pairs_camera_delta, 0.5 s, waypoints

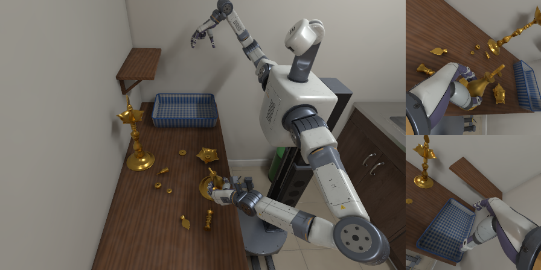R 3 -505 1220, -4 76 64, -100 0 -6, 96, tips 15 -12 123, 24 105 124, 6 106 125, -10 40 66, -21 39 60. L 67 209 954, -4 -34 94, 88 -46 -13, 42, tips 14 -18 124, 23 -74 125, 6 -75 126, -10 -43 56, -22 -42 51. Base. Camera 1721, 4 -76 -64

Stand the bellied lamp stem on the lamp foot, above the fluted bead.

R: position x=+1 y=+0 z=+0 thumb thumb_x=+0 thumb_y=+0 thumb_z=+0 index index_x=+0 index_y=+0 index_z=+0 ring ring_x=+0 ring_y=+0 ring_z=+0 little little_x=+0 little_y=+0 little_z=+0 | L: position x=+0 y=-25 z=+25 rotation rx=+0.5 ry=-11.5 rz=+7.8 grip=-15 thumb thumb_x=+3 thumb_y=-28 thumb_z=-7 index index_x=-1 index_y=+15 index_z=-3 middle middle_x=+0 middle_y=+15 middle_z=-5 ring ring_x=+0 ring_y=+0 ring_z=+0 little little_x=+0 little_y=+0 little_z=+0 | base forward=+0 left=+0 turn_left=+0.0
